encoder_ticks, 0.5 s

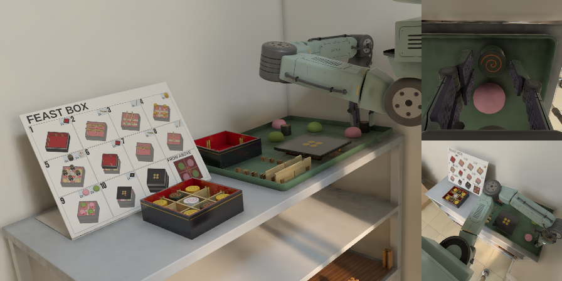R joints -12 103 87 112 -102 -82 -11, 545 -347 50, 0 -11 -99, -100 -1 0, 46. Torso joints 618. Base. Camera -222 1027 458, 71 -64 -28, -69 -72 -10
1910,3217,3034,3326,887,1114,1924,46,618,0,0,2048

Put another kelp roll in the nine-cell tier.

1910,3217,3034,3326,887,1113,1925,33,618,0,0,2048
